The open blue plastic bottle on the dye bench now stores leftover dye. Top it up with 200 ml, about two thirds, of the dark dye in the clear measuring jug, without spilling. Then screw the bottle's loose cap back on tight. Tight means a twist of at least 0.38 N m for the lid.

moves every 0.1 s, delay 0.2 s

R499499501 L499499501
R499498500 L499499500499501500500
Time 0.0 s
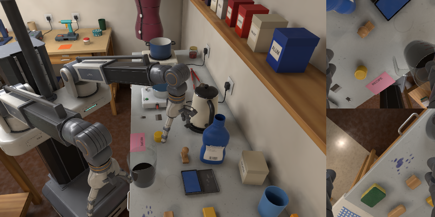C538 R460660343500600500563500578126t500425646i512574647m488574647e441606358 L514654408501600500437500423126t500575645i512426647m488426647e495601424

R497498498 L499499499498502499500
R493498491500502500500 L498499495494505497500
R487499483500504500500 L496499489488510494500
R483499478500506500500 L494500483482515490500
R481498476499506500500 L493500478477518487500
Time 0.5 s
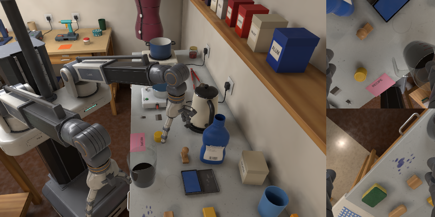C538 R458660340500600500564500577126t500425646i512574647m488574647e439605354 L514654406503600494433498426126t500575645i512426647m488426647e492601426

R485498482499504500500 L492500475474519485500
R491498489500502500500 L492500474473518483500
R496499496500501500500 L491500472473516481500
L489500470473515479500
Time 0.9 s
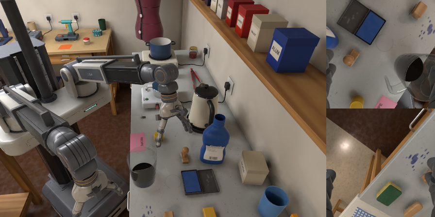C538 R452660332500600500569500572126t500425646i512574647m488574647e434605348 L512654396515591461415491447126t500575645i512426647m488426647e482608436

L487497469473512475500
L486495469473509473500
L484492470475505471500
L481489472476502470500
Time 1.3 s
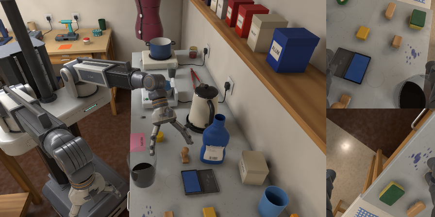C538 R452660331500600500570500572126t500425646i512574647m488574647e434605348 L507653380531558424406507467126t500575645i512426647m488426647e469623443

L479489478480497470500
L479491484485491471500
L477494490489487473500
L474496495491484475500
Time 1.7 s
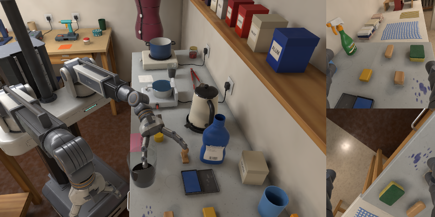C538 R452660331499600500570500572126t500425646i512574647m488574647e434605348 L501649371547522414414532461126t500575645i512426647m488426647e452639441

L470497499492482478500
L465498503494480481500
L462505510496478486500
L461513517497476492500
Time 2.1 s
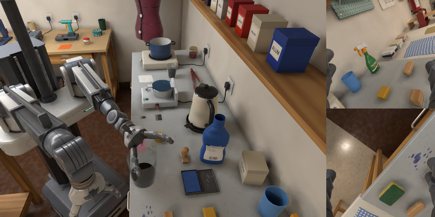C538 R452660331499600500570500572126t500425646i512574647m488574647e434605348 L490648369568493427440552439126t500575645i512426647m488426647e433651435

L459521523497476498500
L457528527496477503500
L458535528493479508500
L462541527489481513500
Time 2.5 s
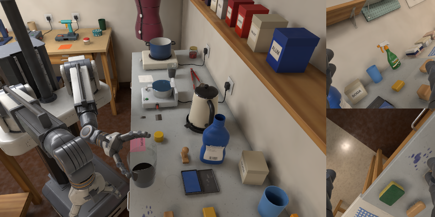C538 R452660331499600500570500572126t500425646i512574647m488574647e434605348 L472656378588485456470552420126t500575645i512426647m488426647e411660430

L469548523484484518500
L476554519479487521500
L484552513477489521500
L491546508478491520500
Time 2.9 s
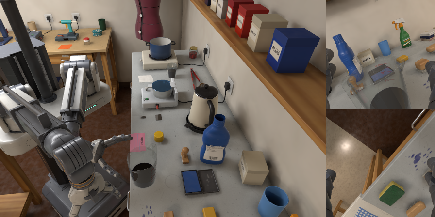C538 R452660331500600500570500572126t500425646i512574647m488574647e434605348 L459673388597497477479534408126t500575645i512426647m488426647e397669426

L496533504483494515500
L498518502489497509500
L499506501
hold
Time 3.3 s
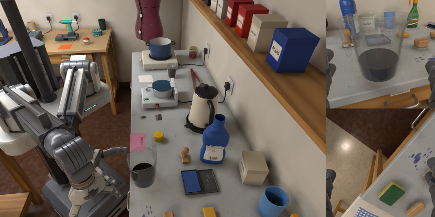C538 R452660331500600500570500572126t500425646i512574647m488574647e434605348 L456691391598515485485503401126t500575645i512426647m488426647e395673424

L500499500
hold
L500499501
hold
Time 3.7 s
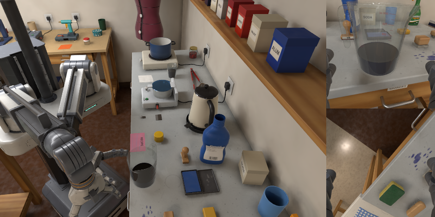C538 R452660331500600500570500572126t500425646i512574647m488574647e434605348 L456692391598517485485500401126t500575645i512426647m488426647e395673424

R499498501
R499497502 L500498502
hold
hold
L499498501
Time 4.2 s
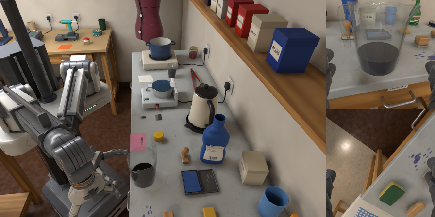C538 R451660331500600500570500572126t500425646i512574647m488574647e434605348 L456692391598517485485500401126t500575645i512426647m488426647e395673424

hold
L500499501
L502499500
L507500499
L516502498
L524505497
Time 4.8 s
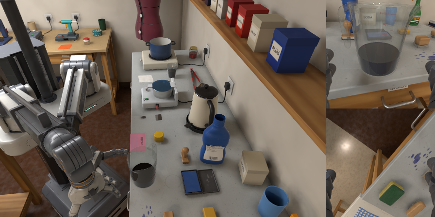C538 R451660331500600500570500572126t500425646i512574647m488574647e434605348 L457692391598517485485500401126t500575645i512426647m488426647e396673424

L530505496499500501500
L532505496t500495500i500505500m500505500
L531504496
L527504497t500495500i500505500m500505500
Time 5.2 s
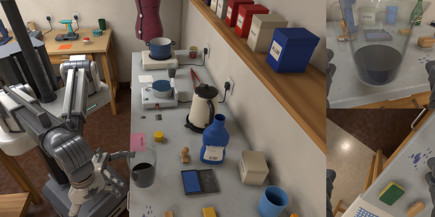C538 R451660331500600500570500572126t500425646i512574647m488574647e434605348 L467694389597517486486499401126t500575646i512426647m488426647e405675422

L521503498t500496500i500504500m500504500
L515502498t500496500i500504500m500504500
L509500499i500504500m500504500
L504499500t500497500i500499500m500504500
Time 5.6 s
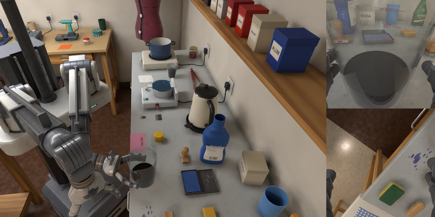C538 R451660331500600500570500572126t500425646i512574647m488574647e434605348 L478696388597517486485499401118t500568646i512433647m488433647e413677420

Li500499500m500504500
L500499501t500497500m500499500
Lt500497500m500499500
hold
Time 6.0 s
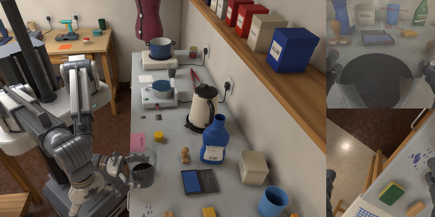C538 R451660331500600500570500572126t500425646i512574647m488574647e434605348 L479696387597517485485499401112t500564646i512433647m488437647e414677420

Lt500498500
Lt500498500
hold
hold
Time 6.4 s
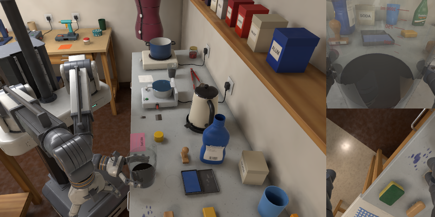C538 R451660331500600500570500572126t500425646i512574647m488574647e434605348 L479696387597517485485499401110t500561646i512433647m488435647e414677420

Lt500502500i500501500m500501500
Lt500492502i500509502m500509502
Lt500477501i500520503m500520502
Lt500463498i500530503m500530502
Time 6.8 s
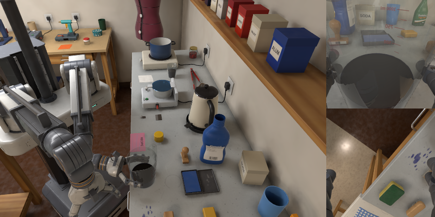C538 R451660331500600500570500572126t500425646i512574647m488574647e434605348 L479696387597517485485499401105t500559647i512437647m488438647e414677420

Lt500463497i500530502m500531501
Lt500464497m500532501
Li500530502
hold
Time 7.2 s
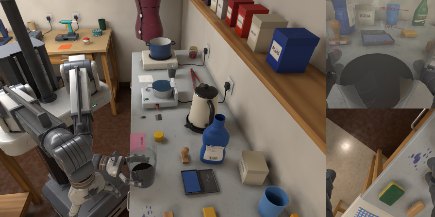C538 R451660331500600500570500572126t500425646i512574647m488574647e434605348 L479697387597517485485499401101t500556646i512438647m488439647e414677419

hold
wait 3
L500498501
L500497501
L500494501
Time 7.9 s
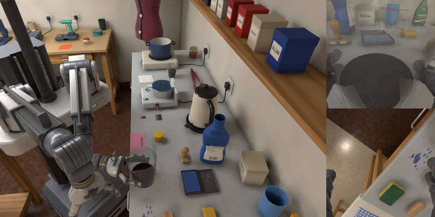C538 R451660331500600500570500572126t500425646i512574647m488574647e434605348 L479697387597517485485500401101t500556646i512438647m488439647e414677419

L500491501
R499498501 L502485502501499499500
L504481504502497498500
L509477508504494497500
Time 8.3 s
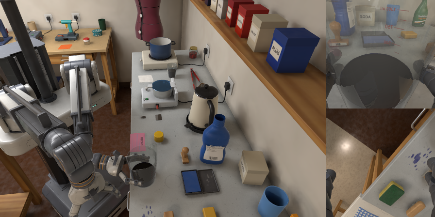C538 R452660331500600500570500572126t500425646i512574647m488574647e434605348 L480693388598517487486500401101t500556646i512438647m488439647e414675420

L515475511506491497500
L521474515509488496500
L525475519510486496500
L528475522511484496500
